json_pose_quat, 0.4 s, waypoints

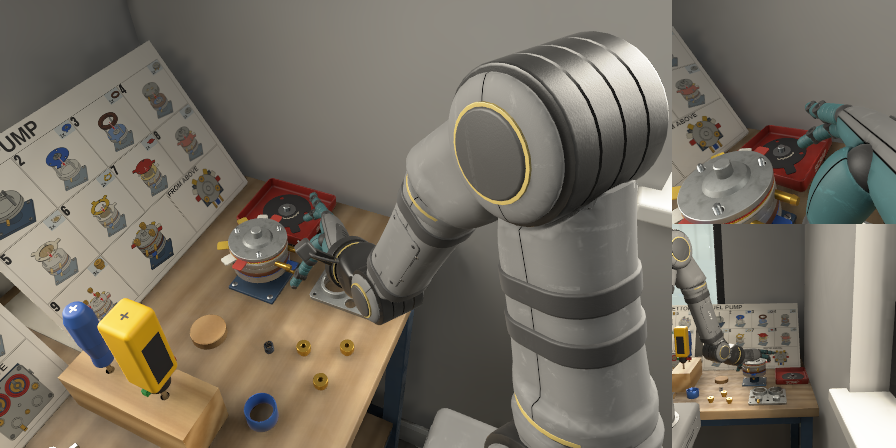R 436 -229 109, 83 7 -56, 14 -99 9, 81, tips -17 -12 95, 22 119 84, 3 98 103. Base. Camera 143 204 638, 33 -64 -69, -90 -43 -3
{"arm": {"position": [0.436, -0.229, 0.109], "rotation": [0.005, 0.879, 0.083, 0.469], "gripper": 0.081, "thumb": [-0.017, -0.012, 0.095], "index": [0.022, 0.119, 0.084], "middle": [0.003, 0.098, 0.103]}, "base": [0.000, 0.000, 0.000]}

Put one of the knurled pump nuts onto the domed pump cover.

{"arm": {"position": [0.404, -0.206, 0.119], "rotation": [0.009, 0.947, 0.215, 0.238], "thumb": [-0.017, -0.011, 0.095], "index": [0.022, 0.121, 0.080], "middle": [0.003, 0.098, 0.104]}}
